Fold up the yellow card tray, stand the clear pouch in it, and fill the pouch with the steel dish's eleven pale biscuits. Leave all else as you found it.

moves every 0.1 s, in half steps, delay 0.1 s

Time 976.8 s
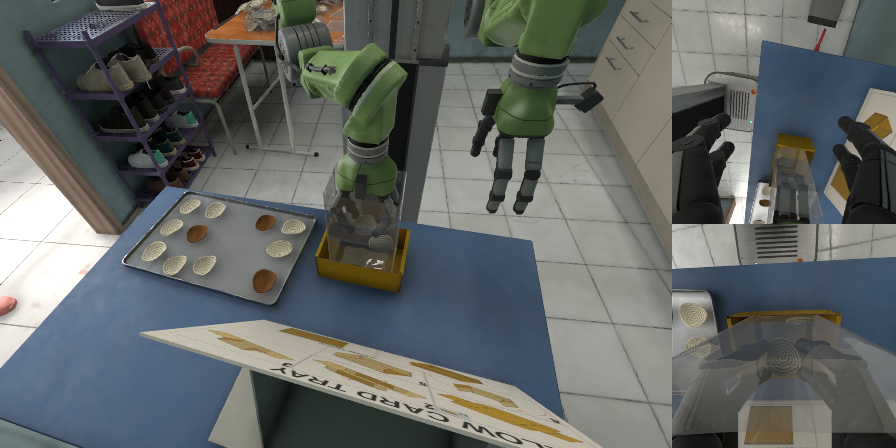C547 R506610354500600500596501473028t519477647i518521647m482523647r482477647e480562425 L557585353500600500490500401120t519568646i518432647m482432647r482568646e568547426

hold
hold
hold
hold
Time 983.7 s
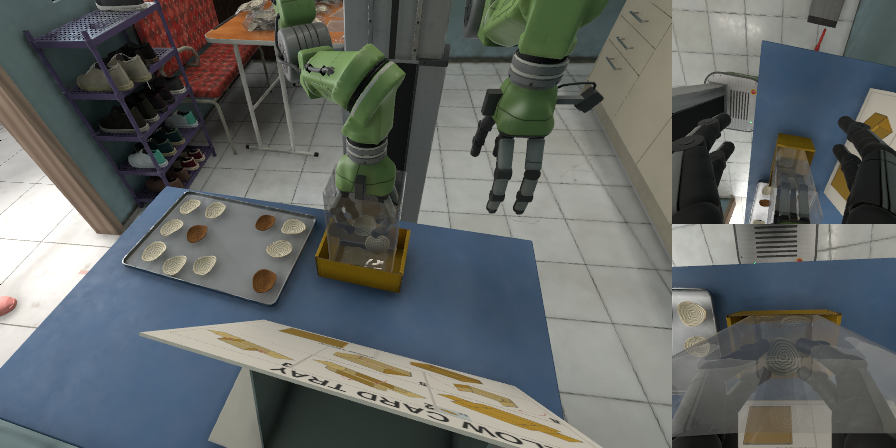C547 R506611354500600500597500474028t519477647i518521647m482523647r482477647e480562426 L557585353500600500490500401120t519568646i518432647m482432647r482568646e568547426

hold
Rt500501500i500498500m500498500r500502500
Rt500499500i500499500m500499500r500501500
Ri500501500m500501500r500499500
Rt500498500i500502500m500502500r500498500
Rt500498500i500503500m500503500r500498500
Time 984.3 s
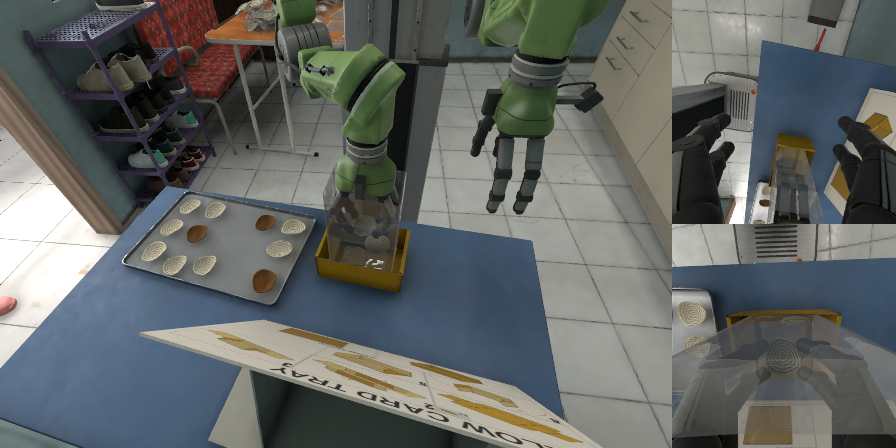C547 R506611354500600500597500474030t519476647i518522647m482524647r482475647e480562426 L557585353500600500490500401120t519568646i518432647m482432647r482568646e568547426

Rt500497500i500503500m500503500r500497500
Rt500492500i500510500m500508500r500492500
hold
hold
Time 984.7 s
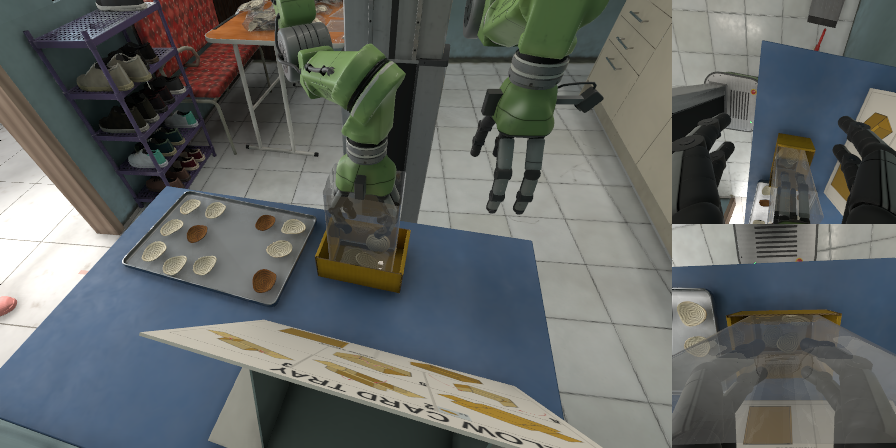C547 R506611354500600500597500474042t519470647i518528647m482530647r482470647e480562426 L557585353500600500490500401120t519568646i518432647m482432647r482568646e568547426

Rr500498499
Rr500500499
hold
hold
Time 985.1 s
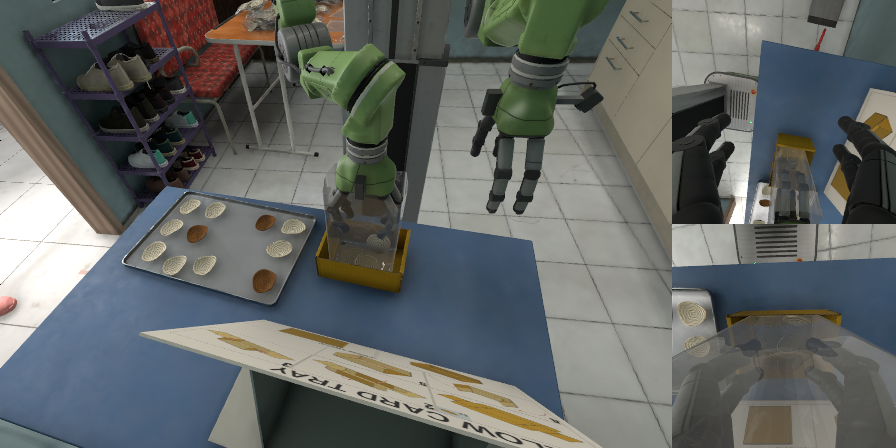C547 R506611354500600500597500474050t519467647i518533647m482533647r482467647e480562426 L557585353500600500490500401120t519568646i518432647m482432647r482568646e568547426

hold
hold
hold
hold
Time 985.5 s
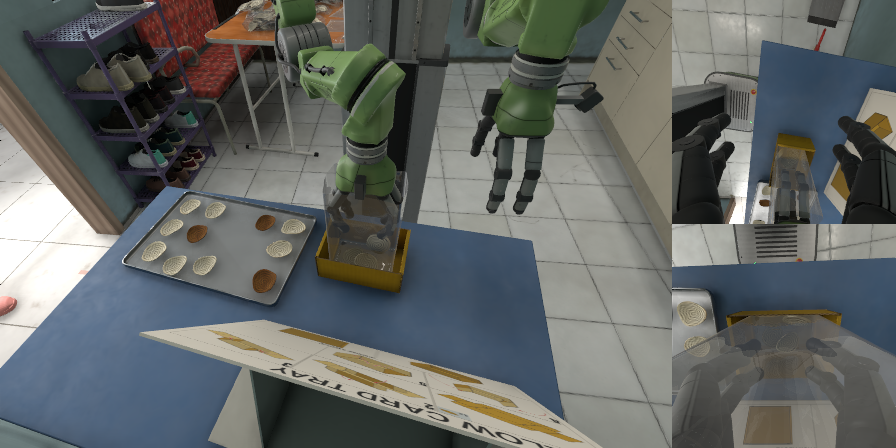C547 R506611354500600500597500474050t519467647i518533647m482533647r482468646e480562426 L557585353500600500490500401120t519568646i518432647m482432647r482568646e568547426

hold
hold
hold
Rt500502500i500497500m500498500r500502500
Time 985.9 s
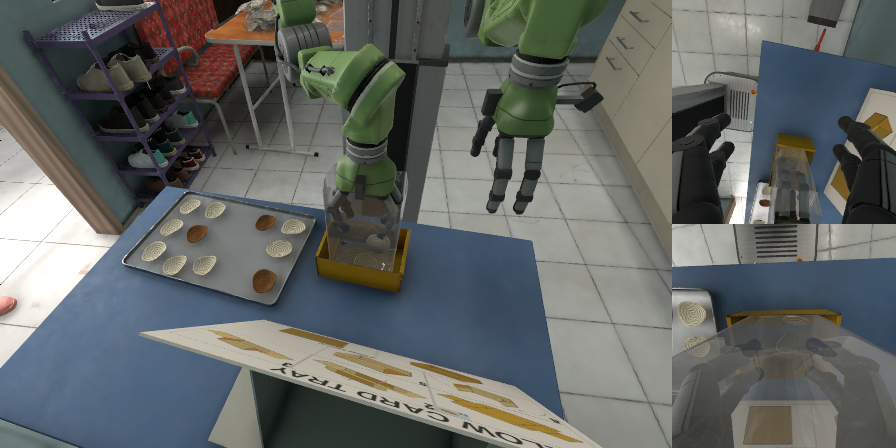C547 R506611354500600500597500474050t519467647i518533647m482533647r482468646e480562426 L557585353500600500490500401120t519568646i518432647m482432647r482568646e568547426

R499496503t500508500i500492500m500492500r500507500
Rt500506500i500495499m500495499r500504500
R501496502t500512497i500482495m500482495r500517496
R501490502t500523491i500467486m500467486r500533487
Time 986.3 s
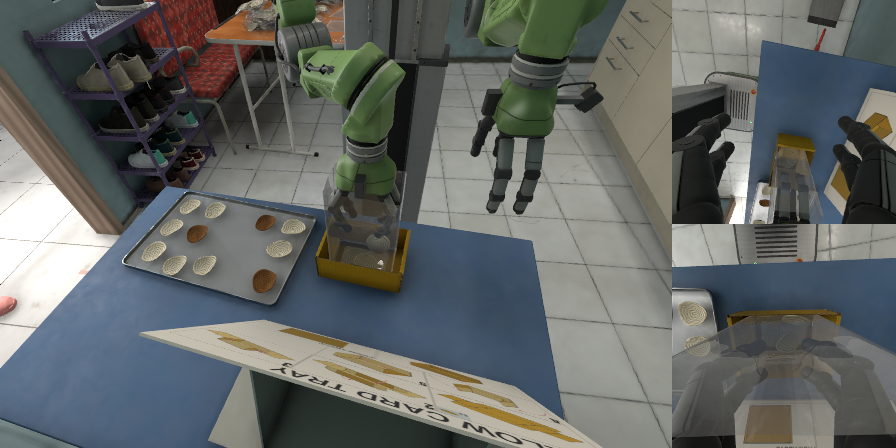C547 R506610354500600500597500474037t519474647i518527647m482527646r482473646e480562426 L557585353500600500490500401120t519568646i518432647m482432647r482568646e568547426

R499476503t500529487i500460480m500460480r500541480
R499436503t500520492i500473487m500473488r500527487
R498398501t500487506i500519509m500516508r500484507
R500402500t500487506i500520509r500484507
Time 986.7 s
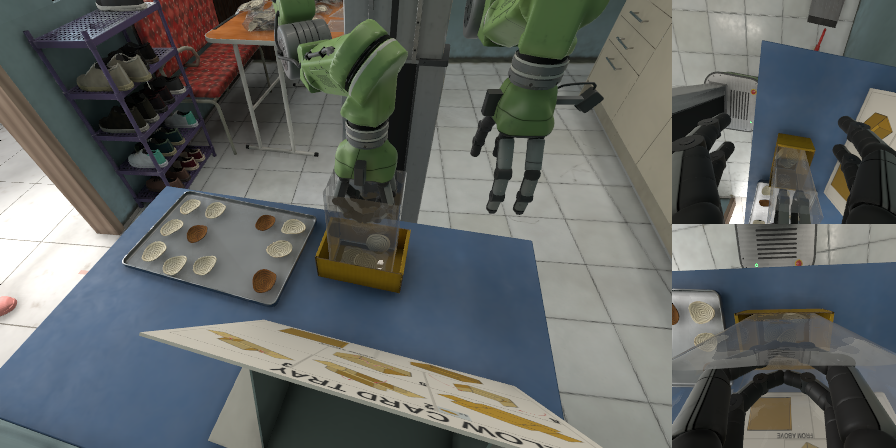C547 R506601354500600499597500474000t519491641i518502638m482505640r482494640e480560425 L557585353500600500490500401120t519568646i518432647m482432647r482568646e568547426

R499450503
hold
Rm500503501
R499498503
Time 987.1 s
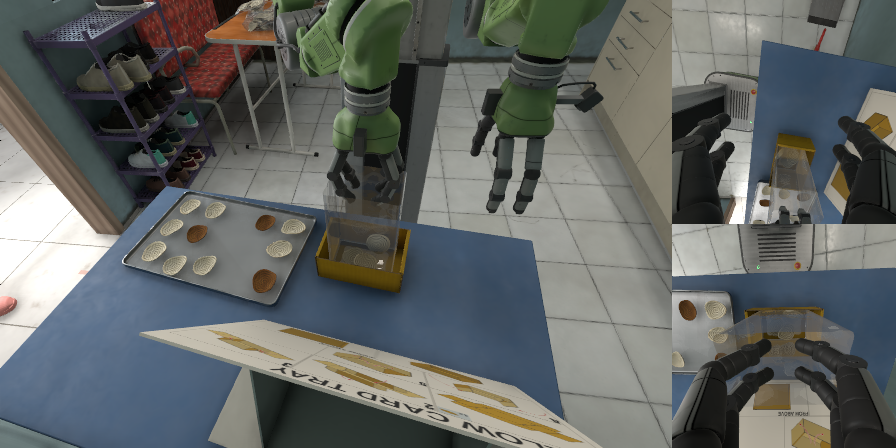C547 R506592354500600500597500474026t519479647i518521646m482520646r482479646e481555423 L557585353500600500490500401120t519568646i518432647m482432647r482568646e568547426

R498470501
R496432500
R464426501
R420446502500502500500
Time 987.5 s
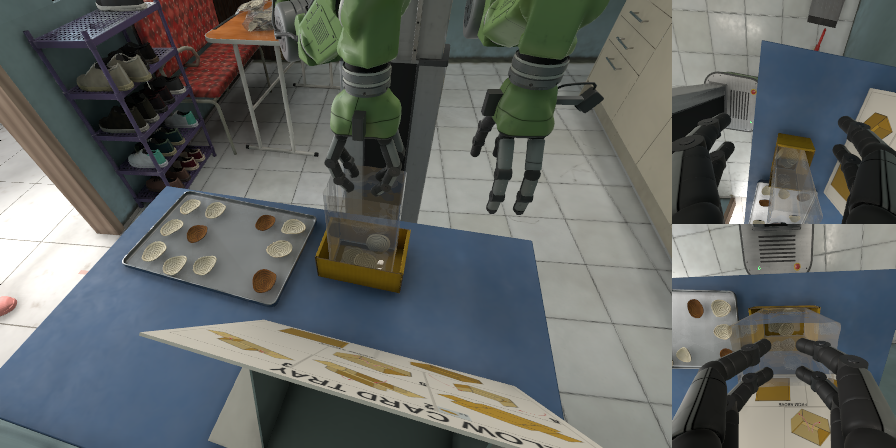C547 R505583354501600500597499474027t519479647i518521646m482521647r482479646e481550422 L557585353500600500490500401120t519568646i518432647m482432647r482568646e568547426

R388472502
R374490501501502502500
R369508501
R371520500501502502500
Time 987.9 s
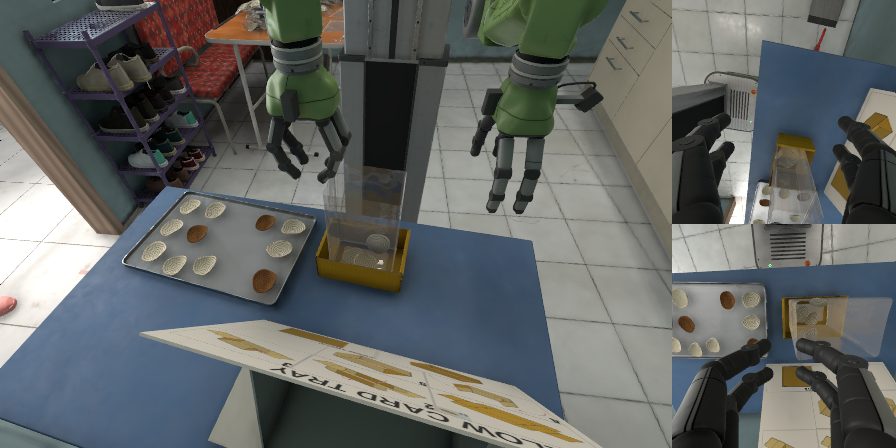C547 R482578354501600500596499473027t519479647i518521646m482521647r482479646e475543425 L557585353500600500490500401120t519568646i518432647m482432647r482568646e568547426

R378538501
R383556501
R387566501499502503500
R389572500
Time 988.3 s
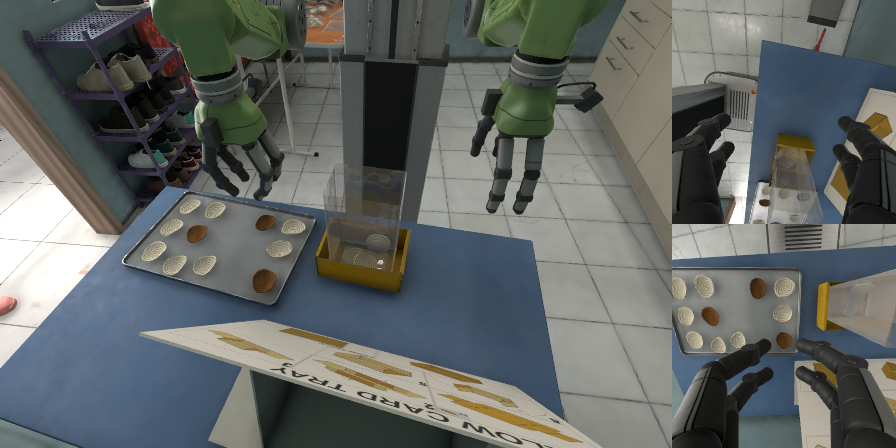C547 R460585354501600500596499472027t519479647i518521646m482521647r482479646e469547426 L557585353500600500490500401120t519568646i518432647m482432647r482568646e568547426

R389574500499502503500
R390574501
R421554501
R465524503
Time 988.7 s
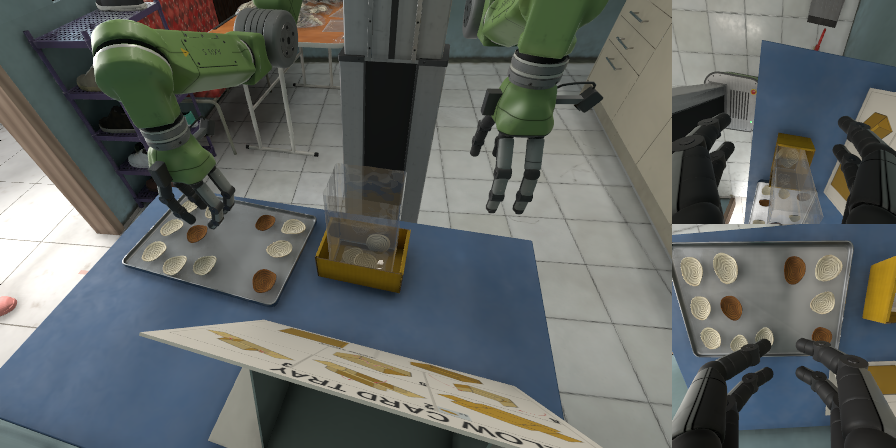C547 R434602354501600501596499471027t519479647i518521646m482521647r482479646e463554423 L557585353500600500490500401120t519568646i518432647m482432647r482568646e568547426

hold
hold
R503498501
hold
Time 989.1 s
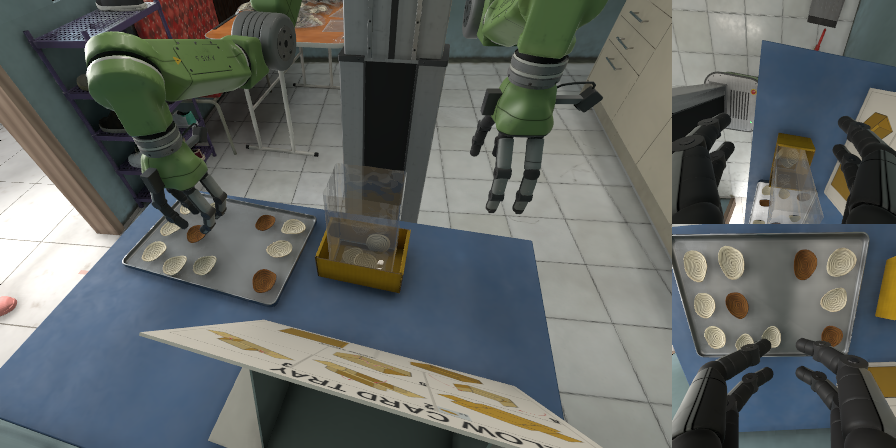C547 R432603354500600500596500471027t519479647i518521646m482521647r482479646e462555423 L557585354500600500490500401120t519568646i518432647m482432647r482568646e568547426

hold
R499500498
hold
hold
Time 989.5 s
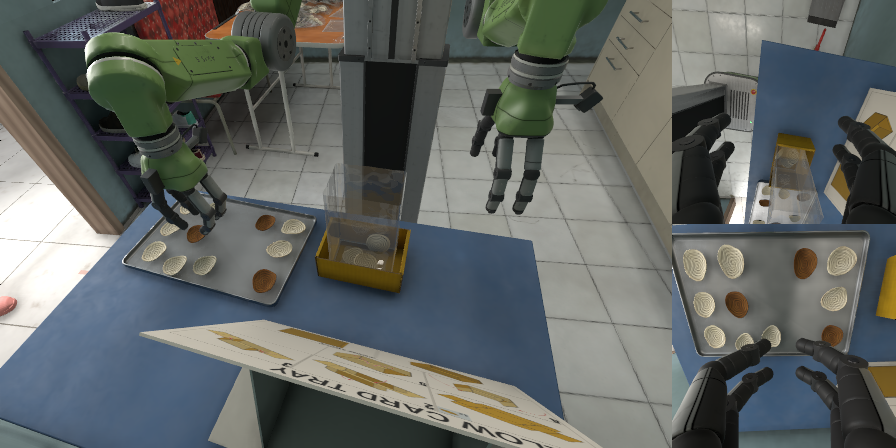C547 R432603353500600500596500471027t519479647i518521646m482521647r482479646e462555423 L557585353500600500490500401120t519568646i518432647m482432647r482568646e568547426

hold
R458528502500502500500t500496500i500504500m500504500r500496500
R412560501t500490500i500510500m500510500r500490500
R392578500t500490500i500510500m500510500r500489500
R398580499
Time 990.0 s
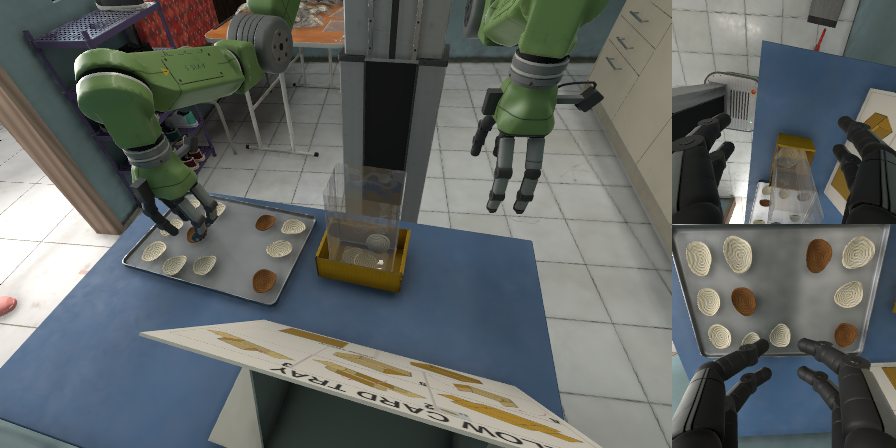C547 R424609353500600501595500470035t519474647i518525646m482525647r482475646e458556421 L557585354500600500490500401120t519568646i518432647m482432647r482568646e568547426

R428580501498502501500
R463576503
R488552504i500501500m500501500
R499526503
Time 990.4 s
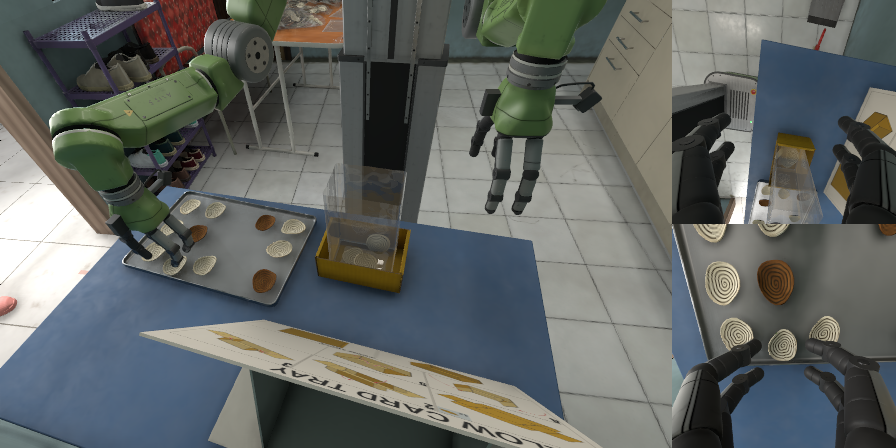C547 R408626353501600501595499469048t519468647i518532647m482532647r482468646e451556416 L557585353500600500490500401120t519568646i518432647m482432647r482568646e568547426

hold
R502502504
hold
hold
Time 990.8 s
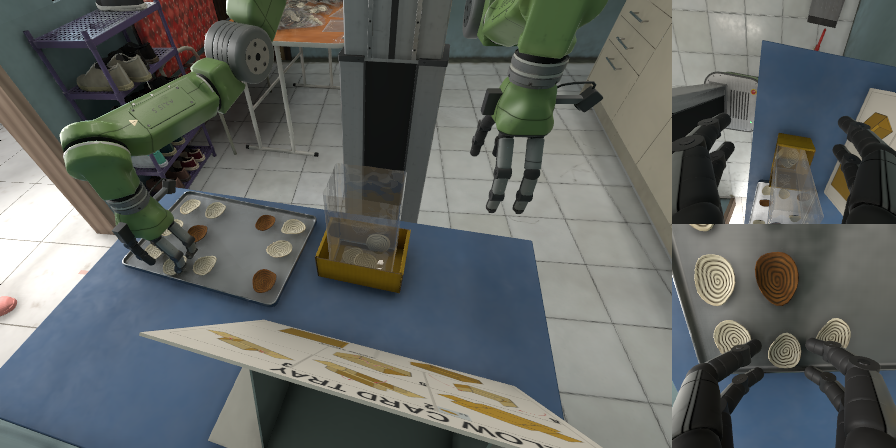C547 R408630353500600500595500469048t519468647i518532647m482532647r482467646e451557416 L557585354500600500490500401120t519568646i518432647m482432647r482568646e568547426

hold
hold
hold
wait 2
R503516501t500505500i500495500m500495500r500504500
